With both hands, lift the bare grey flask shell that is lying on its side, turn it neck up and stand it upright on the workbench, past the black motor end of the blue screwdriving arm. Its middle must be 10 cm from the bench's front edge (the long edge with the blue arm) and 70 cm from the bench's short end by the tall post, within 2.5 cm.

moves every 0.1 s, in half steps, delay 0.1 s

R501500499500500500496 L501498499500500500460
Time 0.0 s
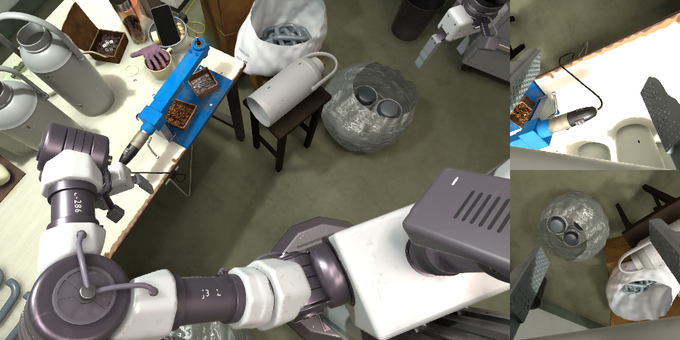C572 R607661373500600500406500467104e648585327 L416678292500600500406500467104e445592239

R503500500501498501500 L503500500501502499460
R507504502504496502500e504498496 L507502505504506499460
R513508505507494502500e510498491 L511506512509510498460
R517512506510490502500e519502488 L516510518516516497460
R519516512513484505500e532512490 L519516524522522494460
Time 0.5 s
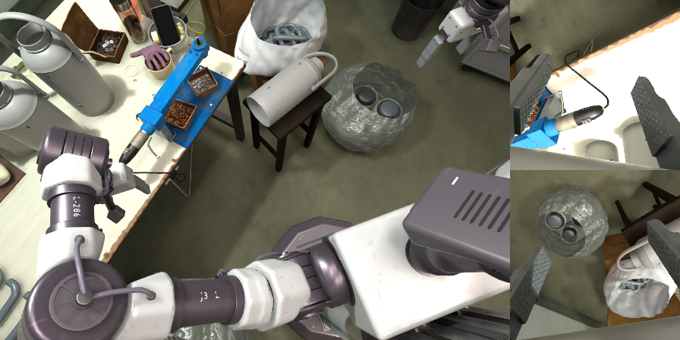C572 R608662374500600503407501463100e649585325 L417679294502600504404503472076e445593237

R522520515517480506500 L526518528524528494467
R525524518520478507500 L530516530526530493500
R526524520521476505500 L533514530526530493500
R525522518521474505500 L534512529526530493500
R520520517521474505500 L536510527527530494500
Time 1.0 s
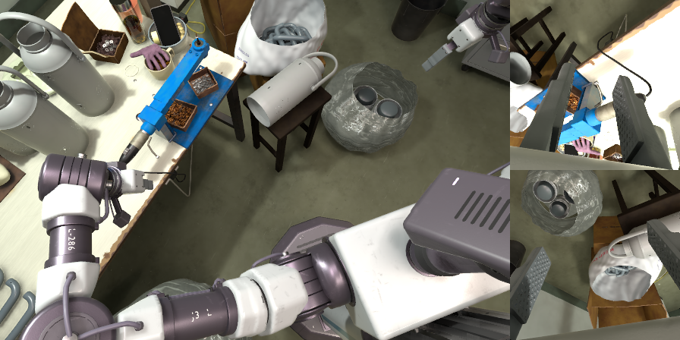C572 R614668379493598518415503447100e660591322 L423684302511597524401512498038e439602228

R518520516521476505500 L537508526529530493500
R518518516521476505500 L540506523527530494500
R516516515521476505500 L541504522527530494500
R515514513521474505500 L544502519529532496500
R511514512521474505500 L545502516529530496500
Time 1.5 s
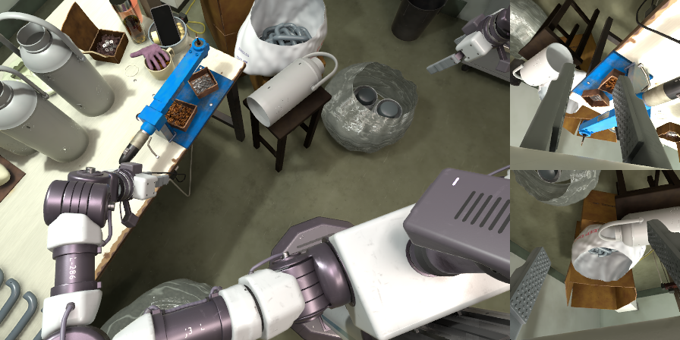C572 R618672383483593532429511431100e673601319 L433686308525588541405514527038e434614219

R509512510521476505500 L545500513527530497500
R508512509521476505500 L546500512527530497500
R507512507521476505500 L546500509527530497500
R504512507521474505500 L548498508527530497500
R503510506521474502500 L548498505527530497500
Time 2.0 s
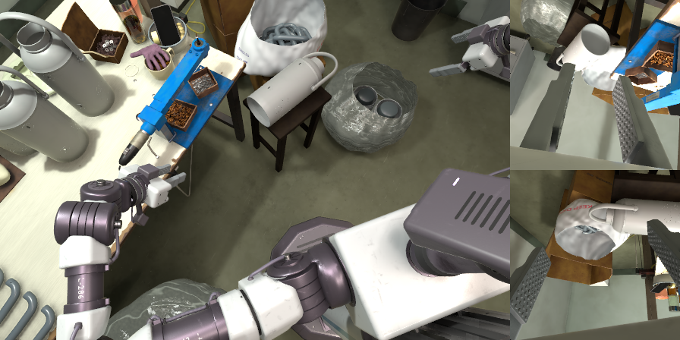C572 R620676386470585544445522419100e685616315 L444686312539575552416506554038e432628213

R503510506521474502500 L549500504528530499500
R500510503521476502500 L548500502530530500500
R499510501520476504500 L548498499530528500500
R496510501521474502500 L550498498530528500500
R493510501521474502500 L550500498530528500500
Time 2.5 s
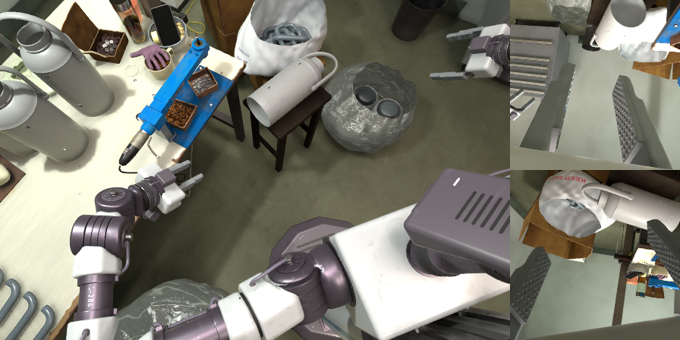C572 R619679387457575550463536414100e692637312 L457686313554561557433490574038e432632209

R492510500520476501500 L548502499530528503500
R492510500520476501500e499574499 L548506499531526504500
R489508499521476500500 L550506501531526504500
R487512498521476500500 L550508501532524506500
R483510499521474500500 L551510505534524507500
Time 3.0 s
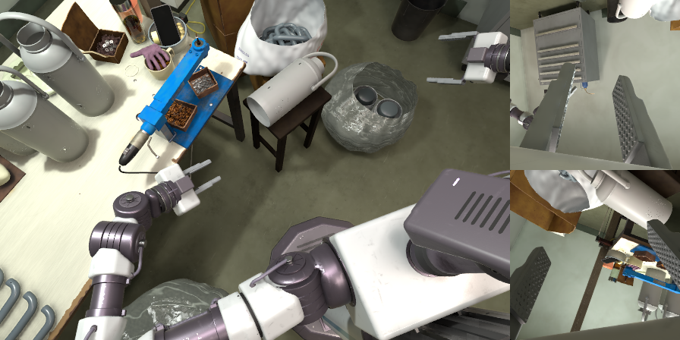C572 R617681388445565552482552416100e693659312 L469688313567548557453467582038e432635208

R480514502520474498500 L549516509534520507500
R477514505521476497500 L549518515535520509500
R473516506523476495500 L548520524535516512500
R467520508523476495500 L548522532538514515500
R461522517522478494500 L546526542536508516500
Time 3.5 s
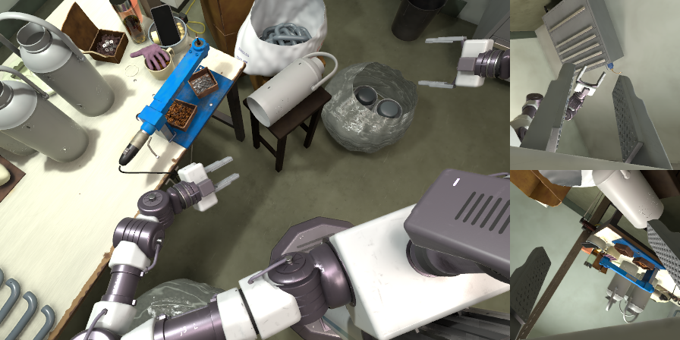C572 R611685389435557550502567426100e691670312 L482692318573536558471440574038e429642213

R456524523523478493500 L544526555535504517500
R450524529522480491500 L540524561532498517500
R449524536520484490500 L532522565530494516500
R448524541517488490500 L526520571529490517500
R441524548516492488500 L523520582527486518500
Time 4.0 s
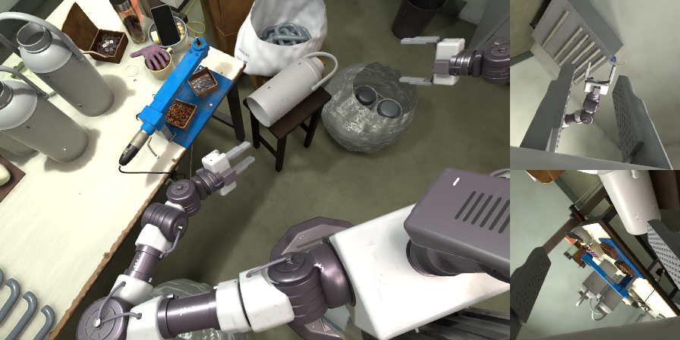C572 R599692397431554549519578441100e689669317 L492699333569528567482418554038e426659224

R435526556515494487500 L518516594527480518500
R432524562513496485500 L511514601527476518500
R435522562511498485500 L505510604526472517500
R436518563511502485500 L498504599523468517500
R440518565508506485500 L493500596521466514500
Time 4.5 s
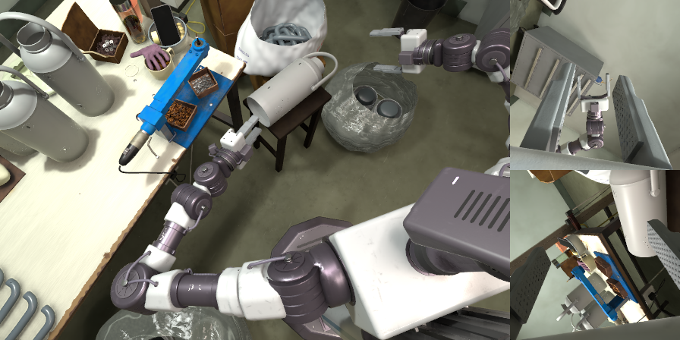C572 R582699412436556552531581451100e671681335 L495703358551520584488405530038e429680240

R440516565508506485500 L487498593519464512500
R446514563506508486500 L482496590519464512500
R455510554506508489500 L479494575515468511500e545560559
R464506544503508492500 L482492560512472508500e542548549
R476502530503506494500 L484492542510478505500e534534537
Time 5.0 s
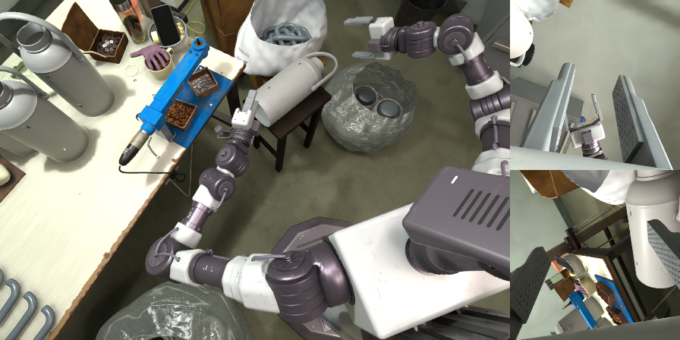C572 R568703428445560558539580454100e651683349 L492702380524510597493401512038e439699256

R485500519502504496500 L489496524506484503500
L492498510
R499500501
hold
hold
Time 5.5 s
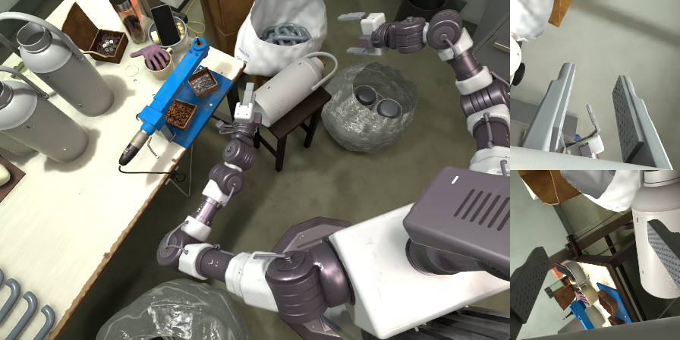C572 R565703432448561560540579454100e645682353 L490702385515507599494401508038e444704261

hold
L501498499
hold
R502496496 L501496499
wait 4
R500504497e496508501 L500504497e503508503
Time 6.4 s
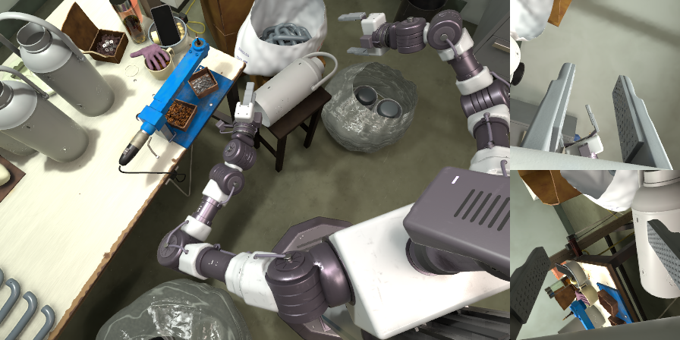C572 R566703432448561560540579454100e646682353 L490702385514507599494401508038e444704261

R500514497e496520501 L500514497e503520503
R500526497e496532501 L501528499e503532503
R499538499e497540500 L501538499e503540503
R500548500e499546499 L501548499e504546502
R501552499e499550499 L500552497e503548500
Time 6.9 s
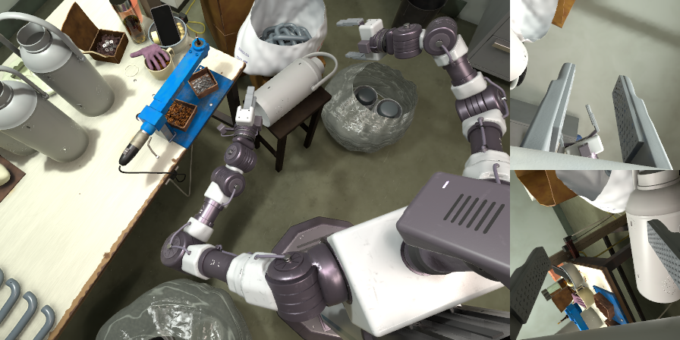C572 R565710432448561560540579454100e645688353 L490708385515507599494401508038e445709261

R501550499e499550499 L499550499e501548501
R500542497e497546500 L499544499e500546503
R500540497e497546500 L499542499e500544503
R500540497e497546500 L500542497e501544501
R499540499e497544500 L500540497e500544503
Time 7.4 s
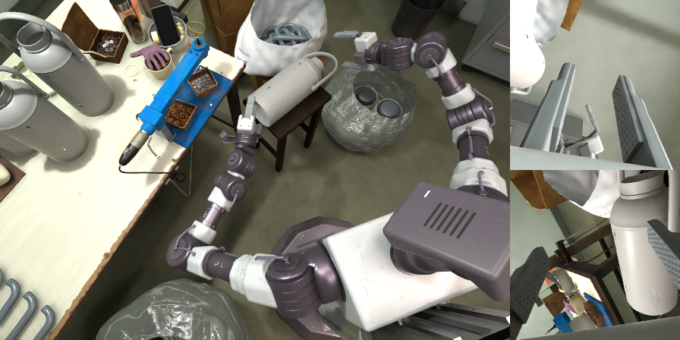C572 R566722432448561560540579454100e646700352 L490721385515507599494401508038e445721260

R499540499e497544503 L501540499e501544504
R501542499e499544501 L500542500e501544504
R501544499e497546500 L501544499e503546503
R501542499e497544500 L500542497e501544501
R499540499e499542501 L500540497e500542503
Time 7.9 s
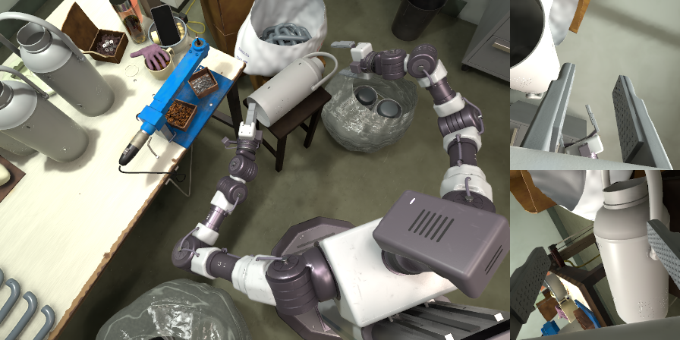C572 R566734432448561560540579454100e646711352 L490732385515507599494401508038e445733261

R500540497e499544501 L499542499e500544503
R500542497e497546500 L500544500e500546503
R500542497e497546500 L501542499e501546501
R499540499e497544500 L500540497e501544501
R499534499e497540503 L500534497e500540503
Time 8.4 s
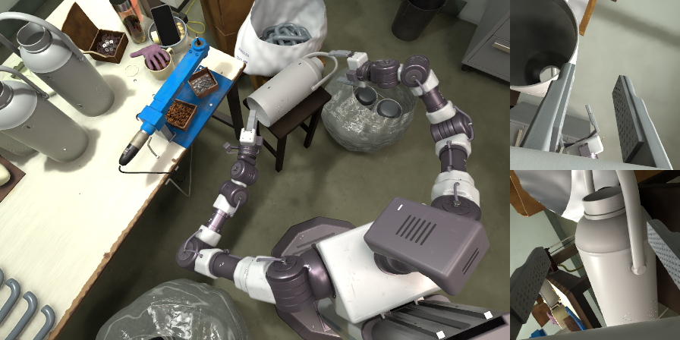C572 R566745432448561560540579454100e646723352 L490743385515507599494401508038e445744261

R500524500e496534504 L499526499e497534506
R501514499 Le497520506
hold
R500498497 L501498499
hold
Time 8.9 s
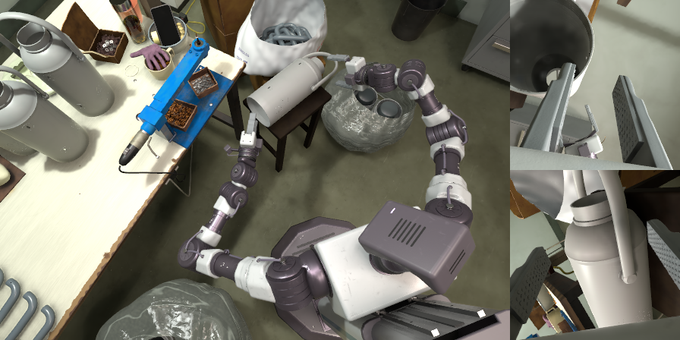C572 R566750432448561560540579454100e645729353 L490748385514507599494401508038e444751261

hold
hold
R497508506 L504500504
R491518517 L509502516
R482534530 L514506533
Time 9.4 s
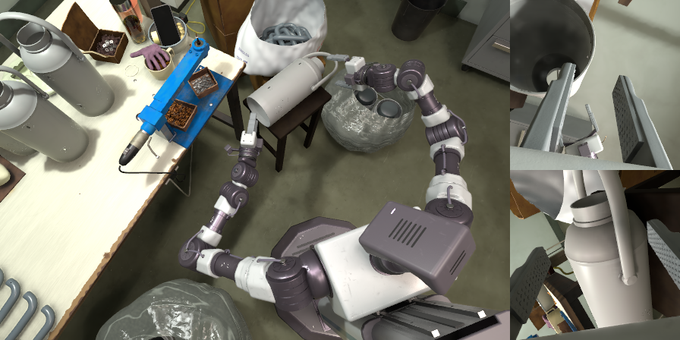C572 R565751433448561560540579454100e645729353 L491748386515507599494401508038e445751261

R472546544 L516508545
R462556553 L516506556
R456558556499502499500 L513504559
R460548545 L509502551
R467534535501500499494 L508502539501500501488
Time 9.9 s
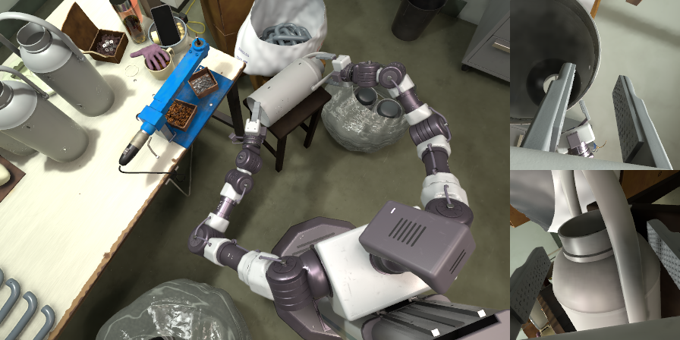C572 R557764445448562559540578453100e634732355 L494750399515507599494401508038e451753272

R478524526501500499500 L506500527
R484516518 L505500520
R491508508 L502498511
hold
hold
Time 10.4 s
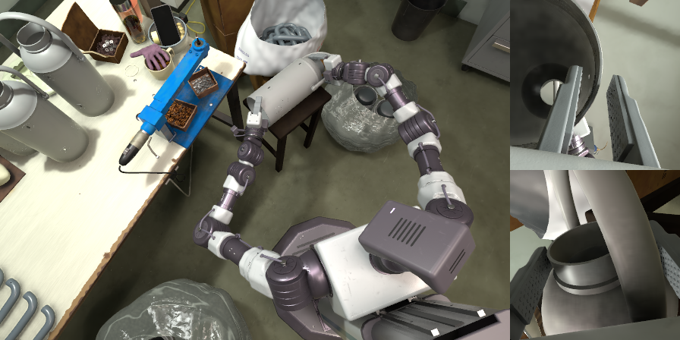C572 R552769450449562559541578453094e625732358 L495751405514507599494400508026e455754278

R500498497500500500460 L500498497501500499474
R501498499500500500460
R500498497500500500460
R500498497500500500460
R500498497500500500490
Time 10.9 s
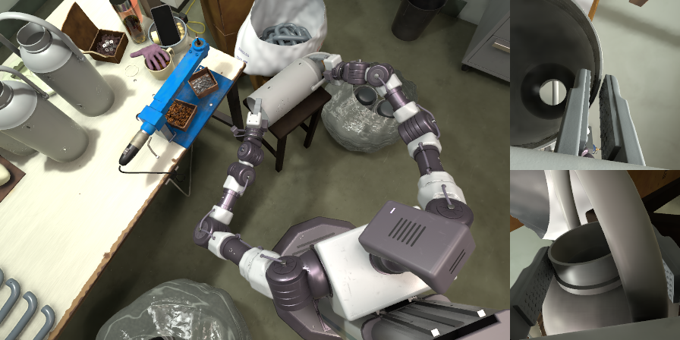C572 R552769450449562559541578453085e625732358 L495751405514506599494400507009e455754278

R501498499500500500490
R501498499501500501490
hold
hold
R500498500
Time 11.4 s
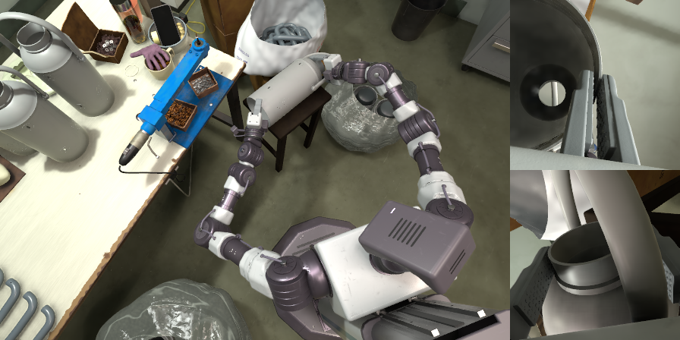C572 R552769450449564558541577452084e625731358 L495750405514504599496400504006e455754278

hold
hold
E508496
E527487
E547477
E554474
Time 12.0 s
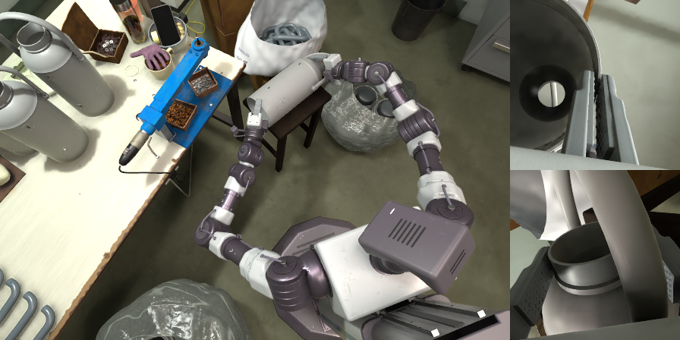C572 R552769450450564558542576451084e624730358 L495750405514503599496400504005e455755278

E540481
hold
hold
hold
hold
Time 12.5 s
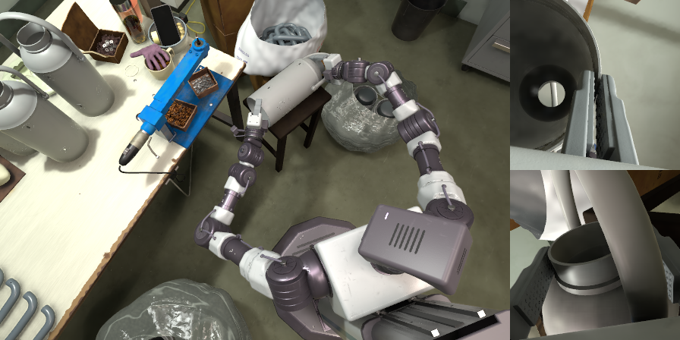C572 R552769450450564558542576451084e624730358 L495750405514503599496400504005e455755278

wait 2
R498486501 L499490498
R495470498 L497478495
R484442500514500504500 L489458488497498495500
R473422497522496506500 L482448476506496494500e478484489
R458402494532494507500 L471444461516494496500e482498471
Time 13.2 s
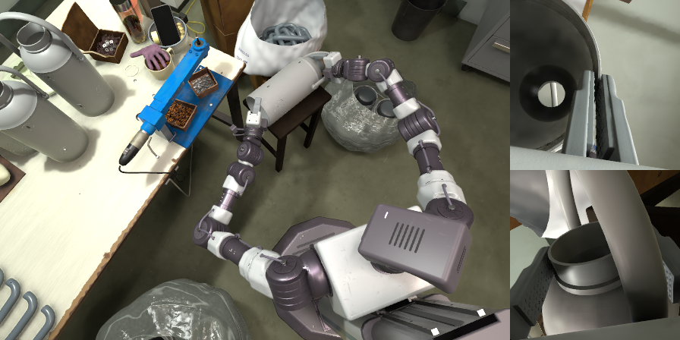C572 R551765449450565557543576451084e624728359 L494746404514503599496400503005e454753278

R448392488539490508500 L467448450524492498500e491514459
R440388479544488510500 L466452439529490498500e499524450
R439390470544486510500 L468458431530488497500e501524449
R439392461544484510500 L468464426530488497500e505526447
R438396455543484511500 L470470425530488497500e510526448
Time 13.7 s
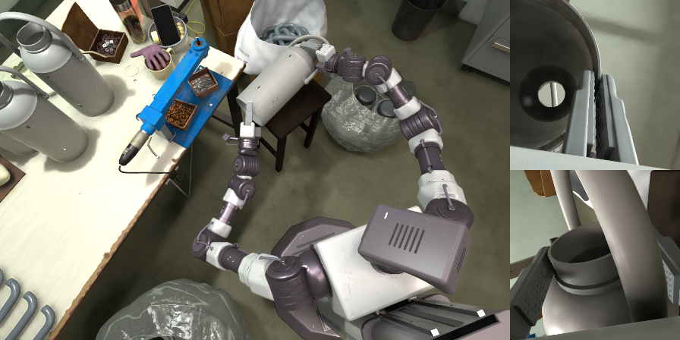C572 R538740445443547567544586477084e625727360 L486733391505477597499403477005e453758267

R438400447543482511500 L470476423529488498500
R439402440542480509500 L471478420529488498500
R440404433542480509500 L473482419528488496500
R439406429540480510500 L475484418528488496500
R441410423540478510500 L475488418529488498500
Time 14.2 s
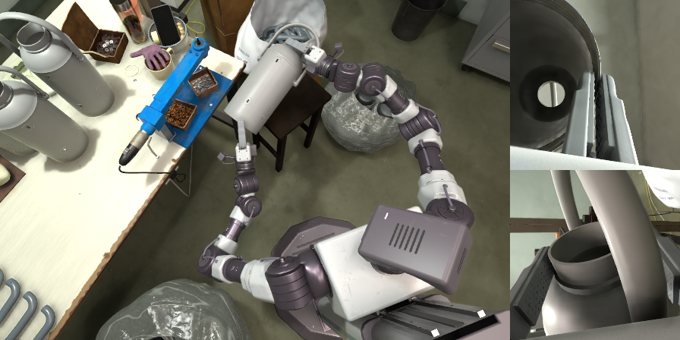C572 R522717431434525571544589510084e624727360 L478727372493448585506414449005e457765254

R442412420540478510500 L476490420529488498500
R441416416540476510500 L477492421527486499500
R442418413537476509500 L478494420526486497500
R441422407537476509500 L478494420526486497500
R444424403537476509500 L478496423527486499500e520514478
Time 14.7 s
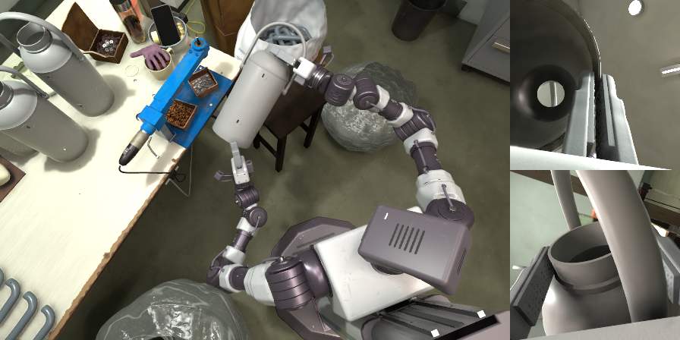C572 R508698412423503564538583541084e619727360 L472724351483426565517433428005e464771246

R444428401536474512500 L478496423525486500500
R446432400535474510500 L479498425525486500500
R447434397535474510500 L478500428525486500500e541522479
R449436393535474510500 L478500428525486500500e549526482
R450440390535472510500 L477500430525486500500e557526484
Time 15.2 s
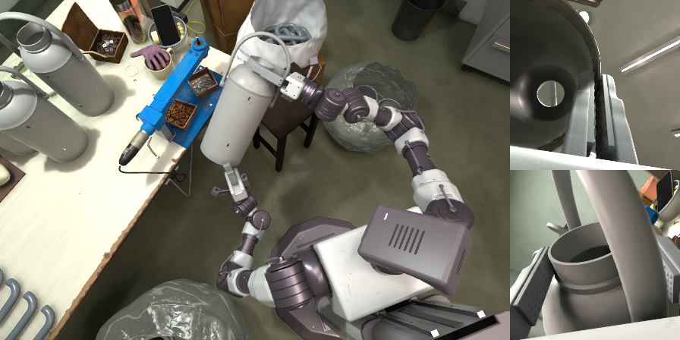C572 R493682388414485549527569567084e610727361 L466723331478411539531455416005e473776243

R451442388535472510500 L475500431526486501500e566526491
R451446388534472511500 L472502433524486502500e568524499
R452450385534472511500 L472502433524486502500e566520507
R453454384534472511500 L470502434524486502500e564516519
R454456381534470511500 L468504435524486502500e564512533
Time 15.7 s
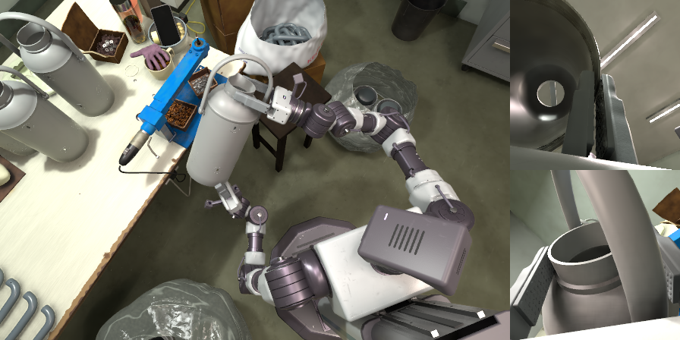C572 R480670361409470528510549586084e597727359 L460723313478403511547480414005e490783243

R453460380534470511500 L462504436525486504500e564508549
R453462380534470511500 L459502438525486504500
R453466380532470512500 L454502439524488505500
R450470381532470512500 L448502440524488507500
R442476388527472512500 L435502440520490507500
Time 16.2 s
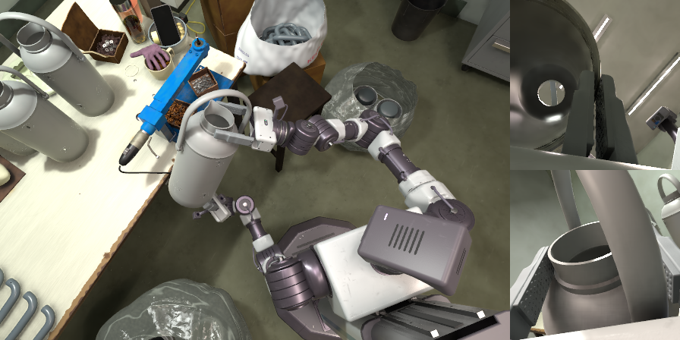C572 R468661333408460503491526596084e581724356 L450724297486402483563504422005e505784260

R434482399523476512500 L423500440515492506500
R425488416516478512500 L410498442507496505500
R423494433510482510500 L406498452505498504500
R431500454508484509500 L412502466502500503500
R444508469507486508500 L430508482500502500500
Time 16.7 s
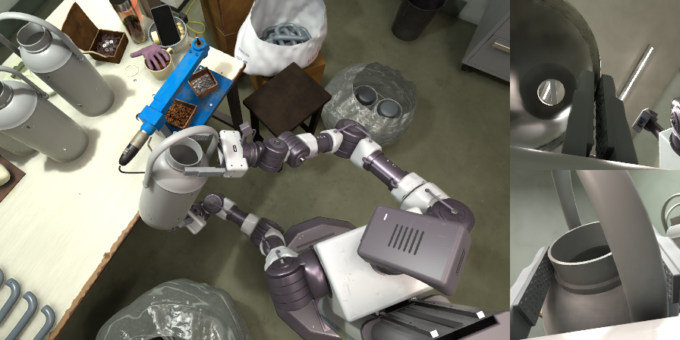C572 R449658312413454485477511597084e562722346 L431725283497405469571520432005e498775282

R463510484 L450512493
R479512491 L468514500
R492508493504490503500 L485510502
L493502499495510496500
L497498499
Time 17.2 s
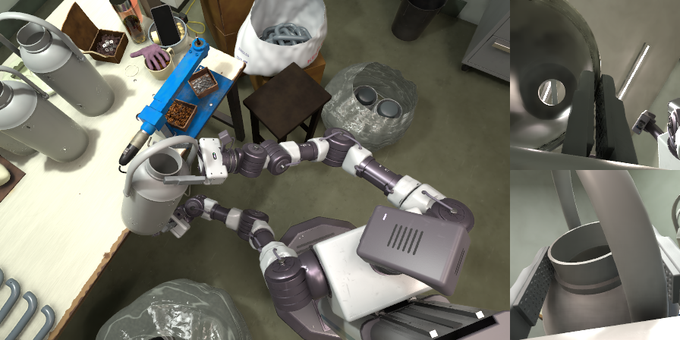C572 R439662309414452482475509596084e555722340 L420728280500405468572522434005e488769288

hold
hold
R503496494 L497500502
R502498495 L492500502
R499500494 L489502501
R496502493 L489504501
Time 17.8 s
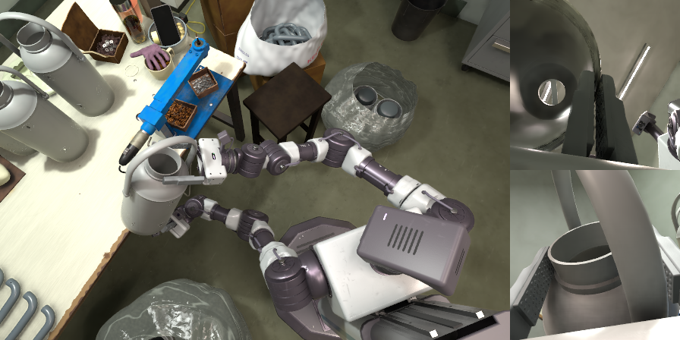C572 R438662309414452482475509596084e554723340 L419728280499405468572522434005e488769287

R496502493 L489506501
R499502494 L491504500
R499504494 L492506502
R502506495 L494508501
R503506494 L497508502
